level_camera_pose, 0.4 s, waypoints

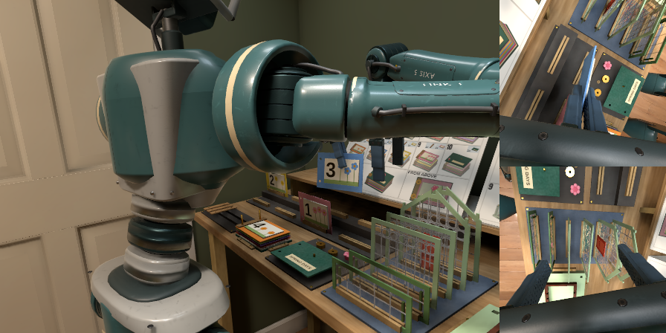R 276 155 650, 7 99 9, 68 -11 73, 94. L 250 193 886, 15 91 -39, -71 -17 -68, 5. Base. Camera 409, -2 20 98, 100 7 0
R569539412507599509568489573094 L562548472515591461429483432005 B500500500

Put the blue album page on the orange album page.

R556541433518593530558465573094 L545548481512586450447463423000
